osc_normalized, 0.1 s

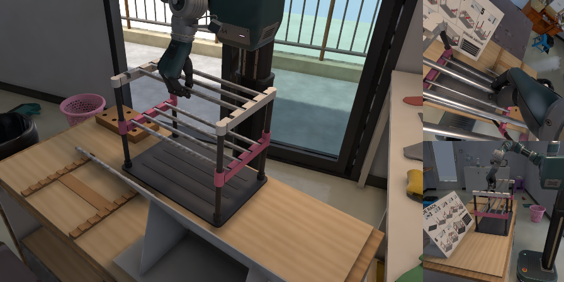R 445 112 1091, -36 6 -93, 92 -12 -37, 0, tips 15 41 125, 24 54 126, 7 52 125, -10 40 62, -21 39 56. Base. Camera 1080 688 1536, -65 -50 -58, -62 78 2

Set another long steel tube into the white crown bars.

[0.000, 0.000, 0.000, 0.000, 0.000, 0.000, 1.00, 0.000, -0.006, 0.001, 0.000, 0.000, 0.000, 0.000, 0.007, 0.000, 0.000, 0.000, 0.000, 0.000, 0.000, 0.000, 0.000, 0.000, 0.000]
